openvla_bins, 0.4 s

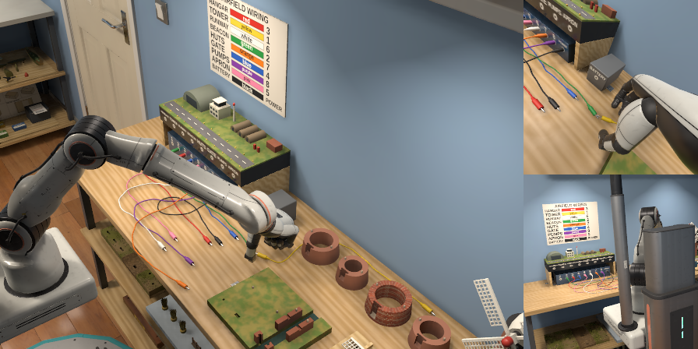R -1 210 1663, -18 74 64, 59 -44 68, 36, tips 22 24 171, 23 101 160, 9 62 106, -14 57 93, -30 55 84. Base. Camera 1181, 0 -81 -59

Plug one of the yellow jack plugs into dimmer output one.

128 138 137 142 114 130 36 130 137 120 129 122 128 128 128 128 128 128 128 128 128 128 128 128 128
